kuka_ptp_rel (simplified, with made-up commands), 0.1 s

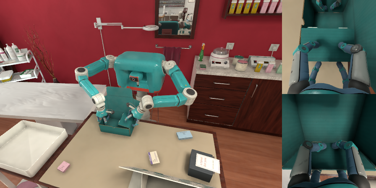R joints 87 38 -88 84 -86 74 -79, 505 -130 39, -1 0 -100, 78 -63 -1, 11, tips 0 -18 118, 19 0 119, 0 6 119, -6 0 120. L joints 63 47 -56 100 -89 64 -71, 481 84 93, 5 -57 -82, -64 -65 41, 66, tips 0 40 123, 41 0 124, 0 -40 123, -40 0 123. Torso joints 397. Base. Camera 1163 422 817, -78 -29 -56, -32 95 -4

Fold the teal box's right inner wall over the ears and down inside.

R: PTP_REL {A1 0.05, A2 -0.08, A3 -0.01, A4 -0.02, A5 -0.01, A6 0.04, A7 0.08}
R: GRIP(0.0)
L: PTP_REL {A1 2.29, A2 -1.26, A3 -1.74, A4 -0.88, A5 -1.15, A6 2.80, A7 1.90}
L: GRIP(66.1)
